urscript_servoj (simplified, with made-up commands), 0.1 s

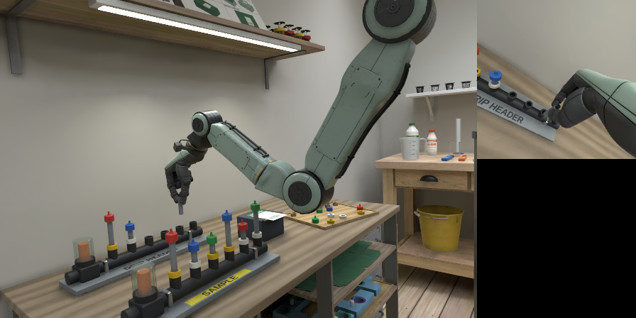R joints 11 25 102 -7 -88 8, 702 -126 167, 4 -2 -100, 93 -36 4, 0, tips 21 42 148, 23 69 150, 8 54 76, -14 51 67. Torso joints 655. Base. Camera 102 762 378, 40 -91 -10, -92 -40 -6
servoj([0.1912, 0.4302, 1.7857, -0.1151, -1.5337, 0.1357])
rq_move(255)
set_thumb([0.021, 0.042, 0.148])
set_index([0.023, 0.069, 0.150])
set_middle([0.008, 0.054, 0.076])
set_ring([-0.014, 0.051, 0.067])
set_torso([0.655])
set_base([0.000, 0.000, 0.0000])

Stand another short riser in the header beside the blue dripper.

servoj([0.1096, 0.4668, 1.7166, -0.1351, -1.4990, 0.1742])
set_thumb([0.024, 0.058, 0.143])
set_index([0.025, 0.054, 0.144])
set_ring([-0.014, 0.050, 0.068])
